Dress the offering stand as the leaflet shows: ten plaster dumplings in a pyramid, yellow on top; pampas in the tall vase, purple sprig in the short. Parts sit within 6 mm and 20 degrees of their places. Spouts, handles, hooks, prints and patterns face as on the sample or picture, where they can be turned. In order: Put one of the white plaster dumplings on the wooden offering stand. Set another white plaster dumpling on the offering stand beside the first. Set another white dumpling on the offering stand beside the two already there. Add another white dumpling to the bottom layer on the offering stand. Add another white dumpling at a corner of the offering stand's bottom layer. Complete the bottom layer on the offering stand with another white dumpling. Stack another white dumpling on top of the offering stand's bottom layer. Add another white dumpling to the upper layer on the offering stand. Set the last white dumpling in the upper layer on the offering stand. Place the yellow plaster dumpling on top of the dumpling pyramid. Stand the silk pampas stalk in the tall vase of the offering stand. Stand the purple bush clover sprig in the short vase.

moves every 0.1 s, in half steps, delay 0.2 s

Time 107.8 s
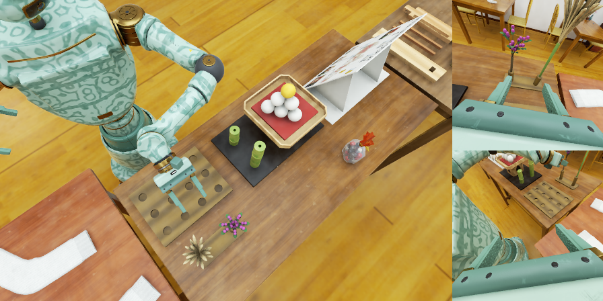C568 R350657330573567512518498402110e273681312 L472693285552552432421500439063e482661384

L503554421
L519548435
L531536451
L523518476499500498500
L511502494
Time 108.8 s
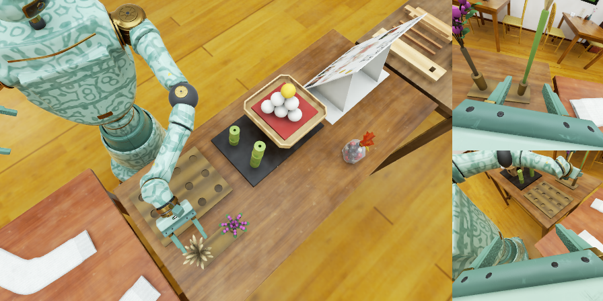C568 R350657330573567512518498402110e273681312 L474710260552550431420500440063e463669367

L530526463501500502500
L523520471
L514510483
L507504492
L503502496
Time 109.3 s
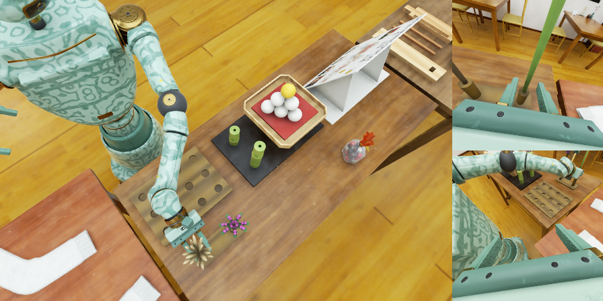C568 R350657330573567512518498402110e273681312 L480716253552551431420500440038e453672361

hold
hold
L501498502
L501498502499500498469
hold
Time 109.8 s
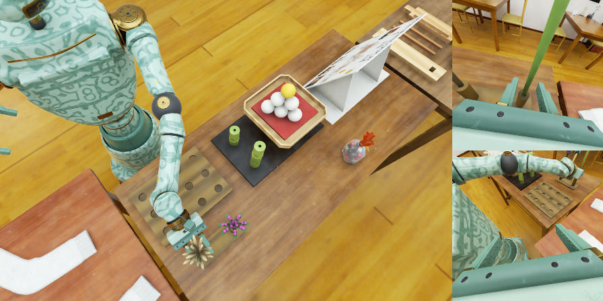C568 R350657330573567512518498402110e273681312 L481717251552550431420500440038e449673360

L500498500
L500486500
L500468500
L500442500
L498424501
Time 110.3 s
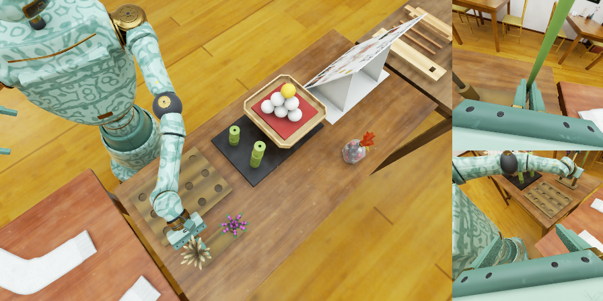C568 R350657330573567512518498402110e273681312 L481715251553550431420501440008e450672360

L498440501
L500464500
L500484500
hold
hold
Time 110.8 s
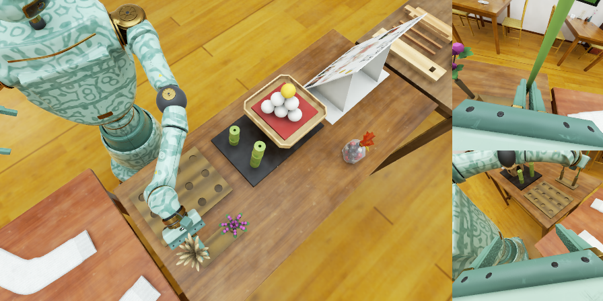C568 R350657330573567512518498402110e273681312 L481702251553550431420501440008e454665361

L500490500
L500482500
L498470501
L500460504
L502444512e525466512
L502436524
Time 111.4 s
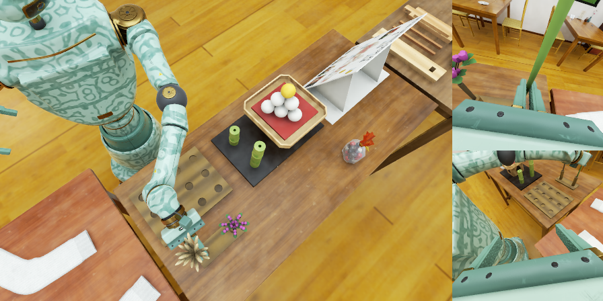C568 R350657330573567512518498402110e273681312 L481699251552550431420500440008e455664361

L504430545
L509430566
L515436578
L519444585
L522452591501498502500
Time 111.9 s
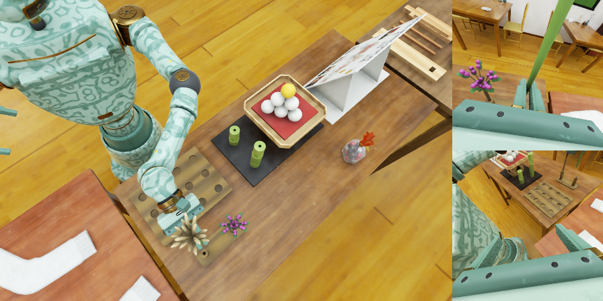C568 R350657330573567512518498402110e273681312 L482681261552550431420500440008e468654369

L526458590
L530464593500498500500
L535468593
L536472592e541484587
L539476593e536488592
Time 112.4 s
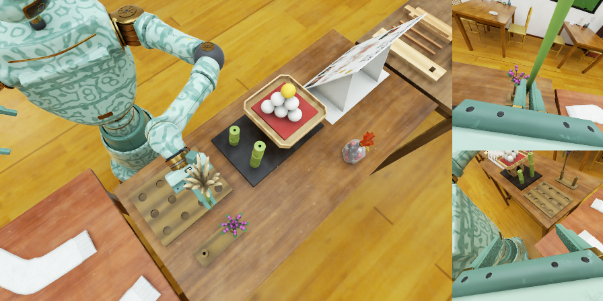C568 R350657330573567512518498402110e273681312 L488668285553550431421500439008e485649390

L544480592
L548486592
L552490588501502502500
L554496587
L552506583
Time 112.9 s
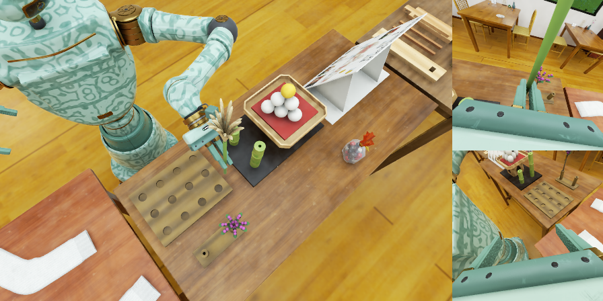C568 R350657330573567512518498402110e273681313 L499662310553549431421500439008e494648414

L549518573
L541526558
L530528543
L515520524
hold
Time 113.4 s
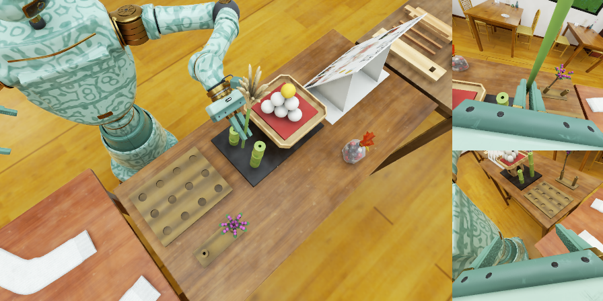C568 R350657330573567512518498402110e273681313 L512665330552550431420499440008e496652438

hold
hold
L524500503
L546500505
L550502504
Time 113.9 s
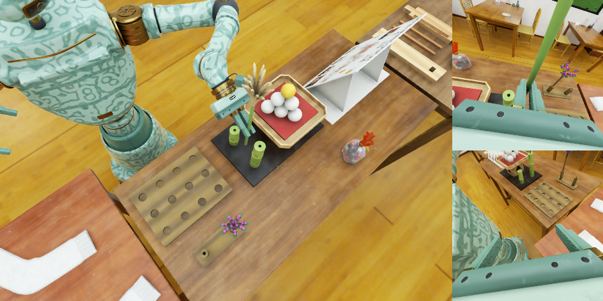C568 R350657330573567512518498402110e273681313 L514667333552550431420499440008e495654441

L543506504
L529508503
L515510503
L507512501
L500512500
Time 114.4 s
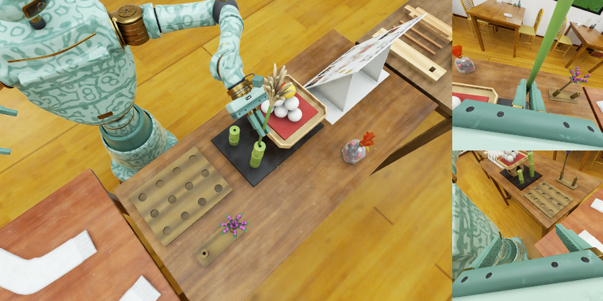C568 R350657330573567512518498402110e273681313 L526669334552550431420499440008e495654443

L498506501
hold
hold
hold
L500502500
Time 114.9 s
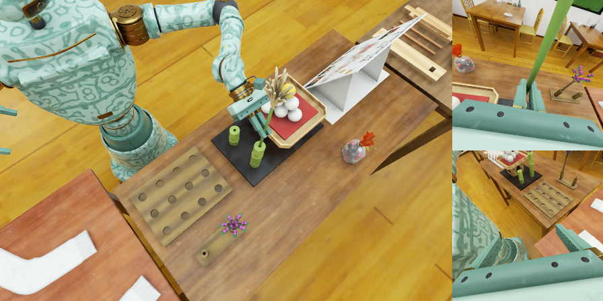C568 R350657330573567512518498402110e273681313 L527671334552550431420500440008e495655443

L500506500
L500510500
L498510501
L498510501
L500510500
L500510500
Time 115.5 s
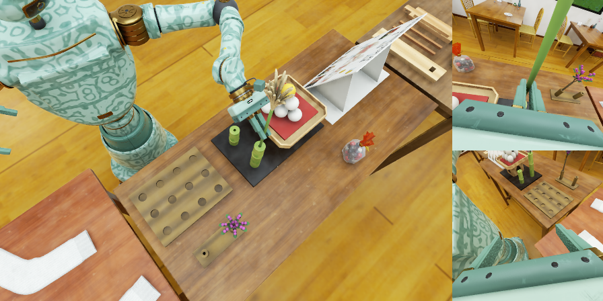C568 R350657330573567512518498402110e273681313 L527673334552550431420500440008e495655443

L500510500
L500510500
L500510500
L500510500
L500510500
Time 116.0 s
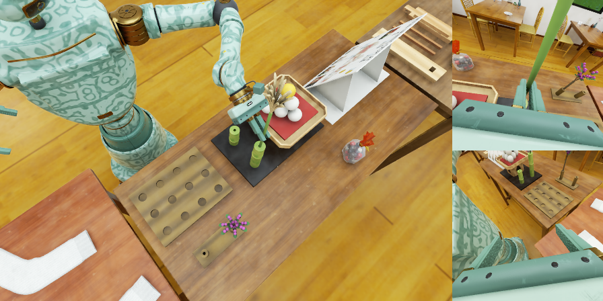C568 R350657330573567512518498402110e273681313 L527676334552550431420500440008e495656444

L498510501
L498510501
L500510500
L500510500
L500510500
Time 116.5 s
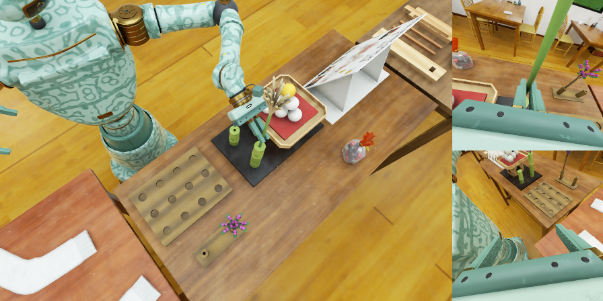C568 R350657330573567512518498402110e273681313 L527679334552550431420500440008e495657444

L500510500
L500510500
L500510500
L500510500
L500510500
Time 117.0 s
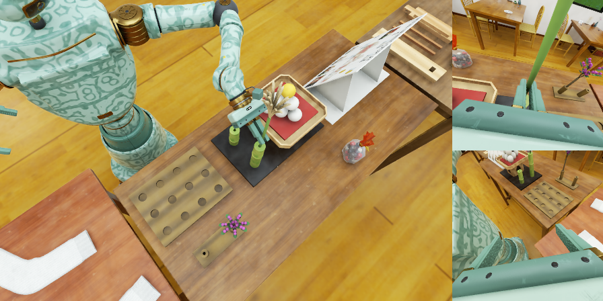C568 R350657330573567512518498402110e273681313 L527682334552550431420500440008e495657444

L499510498
L499510498
L500510500
L500510500
L500510500
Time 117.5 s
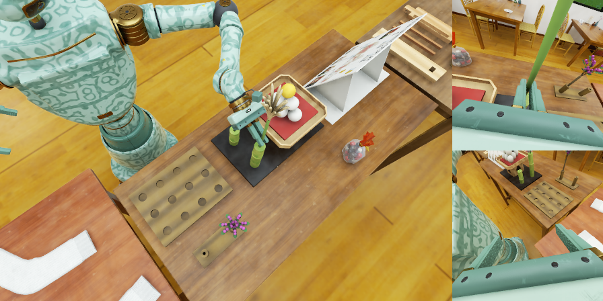C568 R350657330573567512518498402110e273681313 L527685334552550431420500440008e495658444

L500510500
L499510498
L499510498
L500510500
L500500500
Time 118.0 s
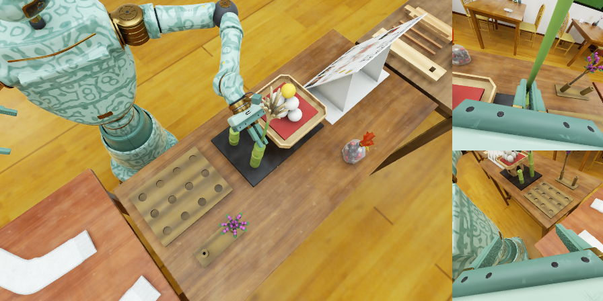C568 R350657330573567512518498402110e273681313 L527688334552550431420500440008e495658444

hold
hold
hold
hold
hold
L500500500500500500540
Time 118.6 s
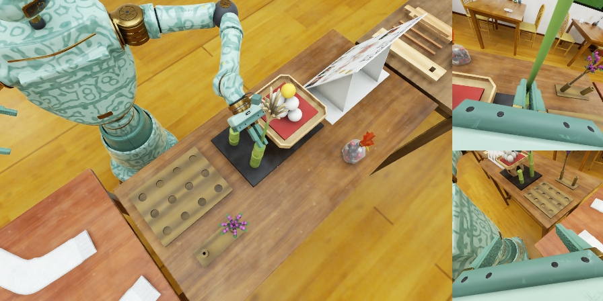C568 R350657330573567512518498402110e273681312 L527688334552550431420500440008e495658444

L500500500500500500540
L502498499500500500540
L500498500500500500516
hold
hold
L497494506
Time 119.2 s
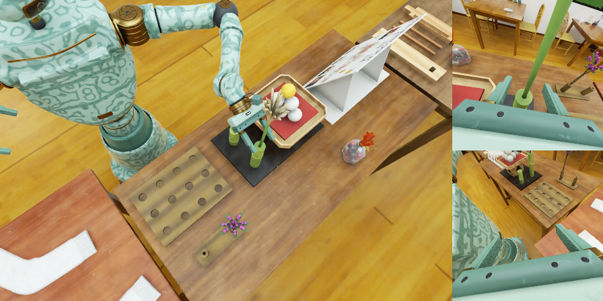C568 R350657330573567512518498402110e273681312 L527689334552550431420500440064e495658444

L485484522
L470474532
L452466537
L438466520
L426478486
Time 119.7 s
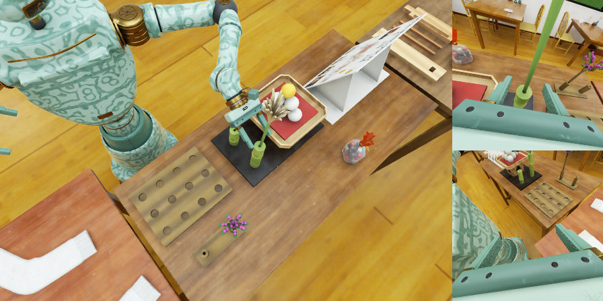C568 R350657330573567512518498402110e273681312 L523685338552550431420500440064e494658448

L423498451501504502500
L432516425501508502500
L449528414503510501500
L463538411503514501500
L472544411503518501500e499510423
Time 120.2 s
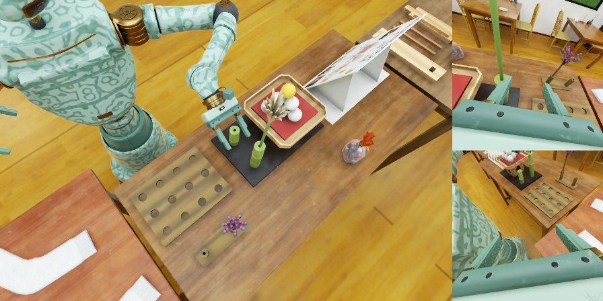C568 R350657330573567512518498402110e273681312 L505682331550551430419500442064e496658439

L477548408504520503500e496510425
L484548408504522503500e492514431
L492552411504526503500e488516432
L500552411503526501500
L507554417503520501500
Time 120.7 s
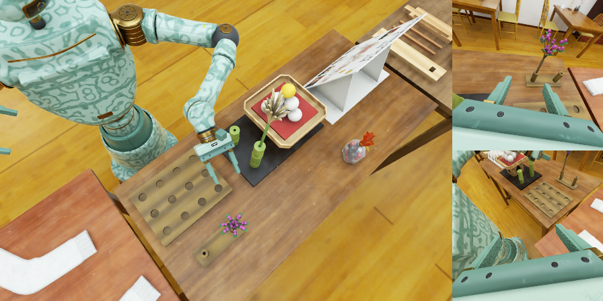C568 R350657330573567512518498402110e273681312 L498695306537554425410500456064e495661417

L511550424501514502500
L515544435500508500500
L515532453
L509514479
hold
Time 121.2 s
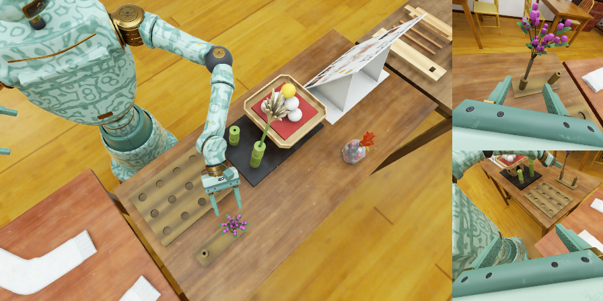C568 R350657330573567512518498402110e273681312 L499709284524556421404500471064e489666398

hold
hold
hold
L507514480500500500474
L513526461
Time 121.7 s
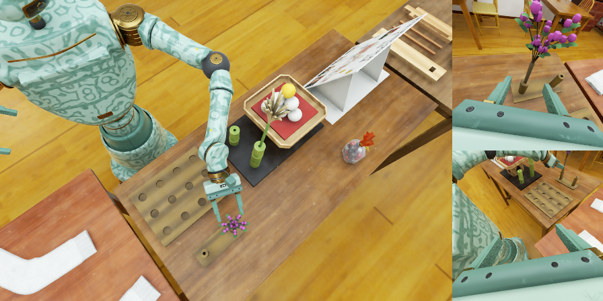C568 R350657330573567512518498402110e273681313 L500711281524556421404500471064e488667396

L512528459
L510522467
L505512479
L503506489
hold
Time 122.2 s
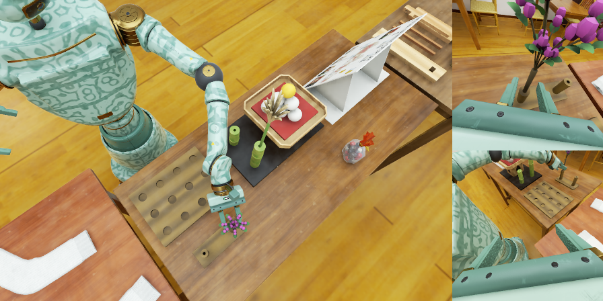C568 R350657330573567512518498402110e273681312 L503717272524556421404500471038e482669386

hold
hold
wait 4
L501498502500500500469
hold
hold
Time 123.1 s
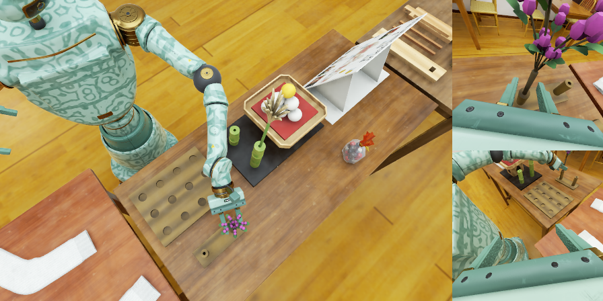C568 R350657330573567512518498402110e273681312 L503718271524556421404500471038e481670385

hold
hold
L498500501500500500497
L500492500
L500478500
L500454500
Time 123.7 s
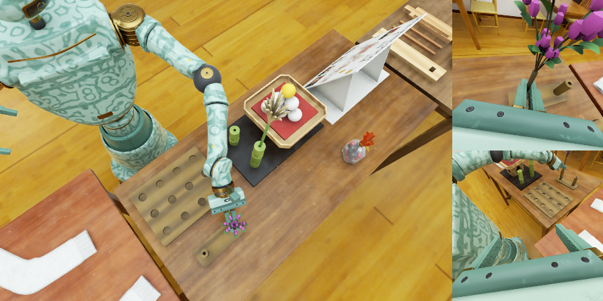C568 R350657330573567512518498402110e273681313 L503717271524556421404500471006e481670385

L498430501
L498430501500500500508
L498452501
L500476500
hold
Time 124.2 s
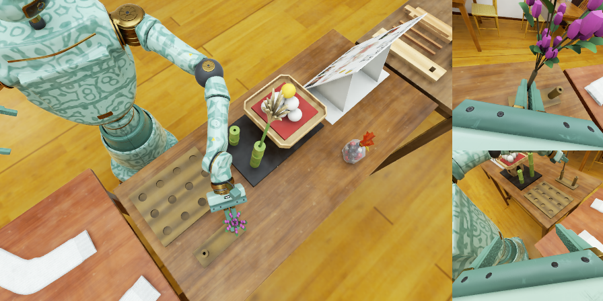C568 R350657330573567512518498402110e273681313 L503706271524556421404500471005e483664386

hold
hold
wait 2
L498490501
L498482501
L500470500
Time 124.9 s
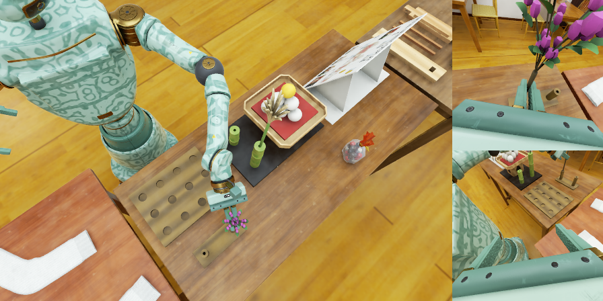C568 R350657330573567512518498402110e273681312 L504702271524556421404500471006e483662386

L500460504
L500450521
L499448539
L499450564
L496460584e539474584
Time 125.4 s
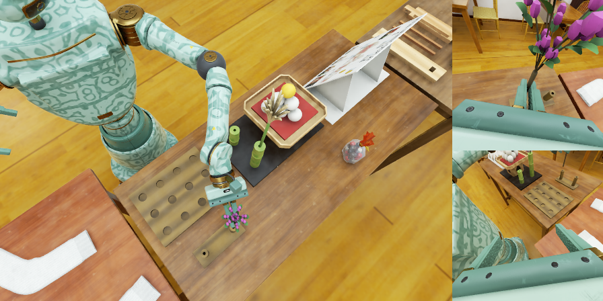C568 R350657330573567512518498402110e273681313 L503692274524556421404500471006e484659388

L494468597
L491476601
L488482600
L487486601
L488490602500500500500
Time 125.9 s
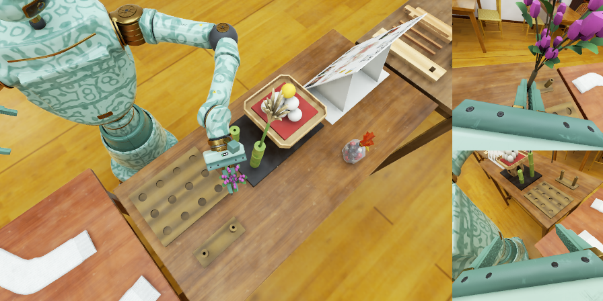C568 R350657330573567512518498402110e273681313 L502682298524556421404500471006e494653411

L486492603
L485494602
L484496600
L484498600
L485502602
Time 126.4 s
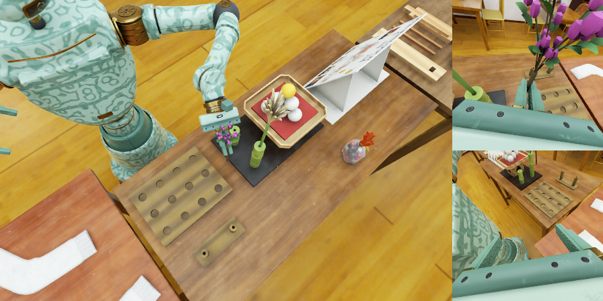C568 R350657330573567512518498402110e273681312 L498680326525555420404500471006e496654438

L485510597
L487516589
L494524572
L497528554e471514555
L497518529
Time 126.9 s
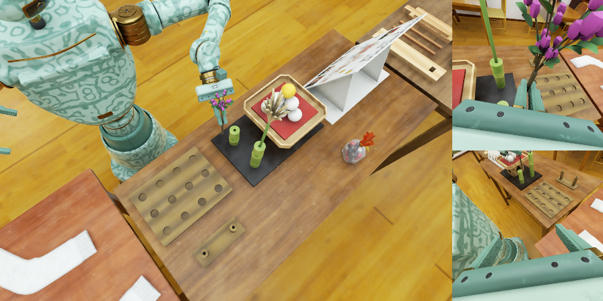C568 R350657330573567512518498402110e273681313 L494681349525555420404500471006e488657464

L499506510
hold
hold
L523500501
L545500503
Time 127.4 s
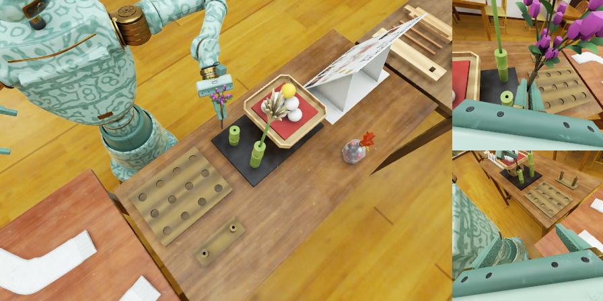C568 R350657330573567512518498402110e273681312 L494685356524556421404500471006e484659472

L549502503
L542506502
L529508503
L515512503
L505512502
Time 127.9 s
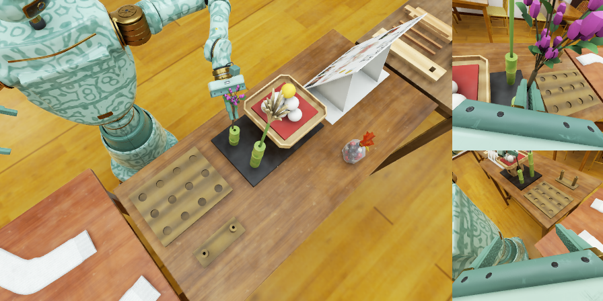C568 R350657330573567512518498402110e273681312 L503686357524556421404500471006e484659472

L500510500
L500506500
hold
hold
hold
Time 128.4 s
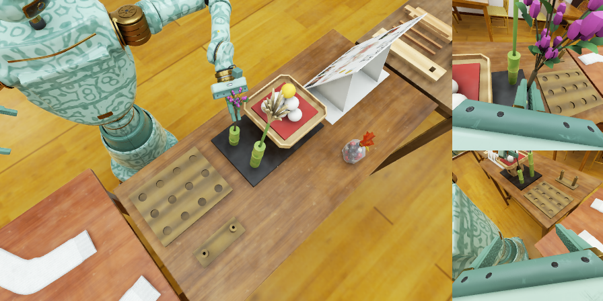C568 R350657330573567512518498402110e273681312 L505689357524556421404500471006e484659472

L498502501
L498506501
L498510501
L498510501
L500510500
L500510500
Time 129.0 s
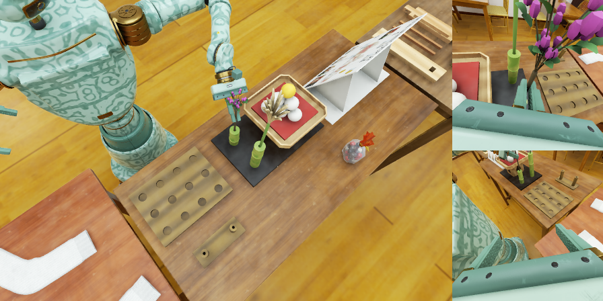C568 R350657330573567512518498402110e273681312 L505691357524556421404500471006e484659472

L500498500
hold
hold
hold
hold
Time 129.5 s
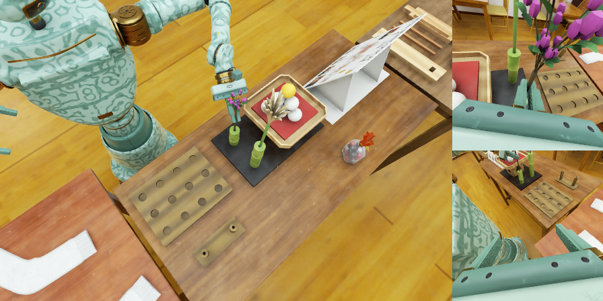C568 R350657330573567512518498402110e273681312 L505691357524556421404500471006e484658472

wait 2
L499496503
L499494503
hold
L499498503
L499502503
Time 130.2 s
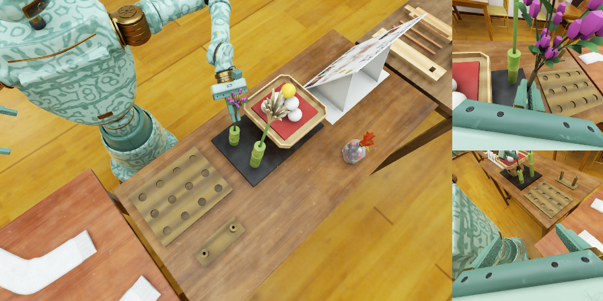C568 R350657330573567512518498402110e273681312 L505690357524556421404500471006e483658473

L498508501
L500510500
L500510500
L500510500
L498510501
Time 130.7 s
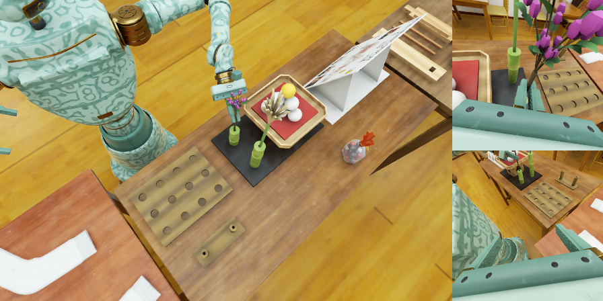C568 R350657330573567512518498402110e273681312 L505692357524556421404500471006e483658473

L498510501
L500510500
L500510500
L499510503
L499512503
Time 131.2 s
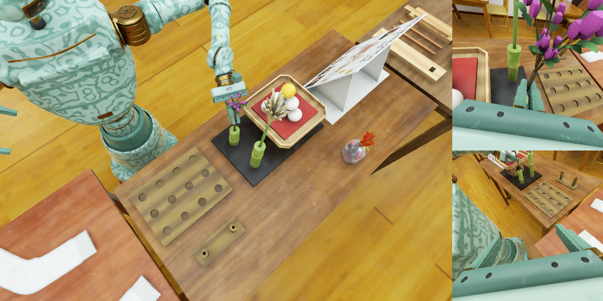C568 R350657330573567512518498402110e273681312 L505695357524556421404500471006e483659473

L500510500
L500510500
L500510500
L498510501
L498510501
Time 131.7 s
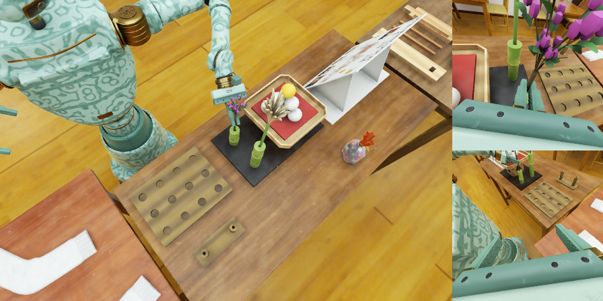C568 R350657330573567512518498402110e273681312 L505698357524556421404500471006e484659472

L500510500
L501510502
L501510502
L498510501
L498510501
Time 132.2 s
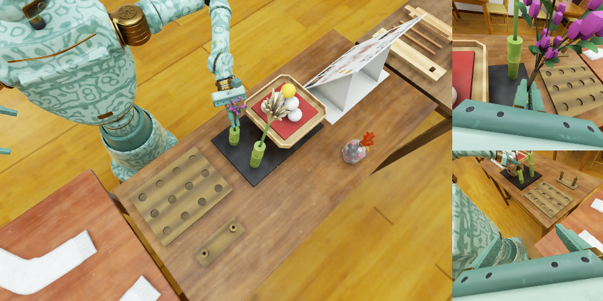C568 R350657330573567512518498402110e273681312 L505701358524556421404500471006e484659472

L500510500
L500512500
L498510501
L499510503
L501510502
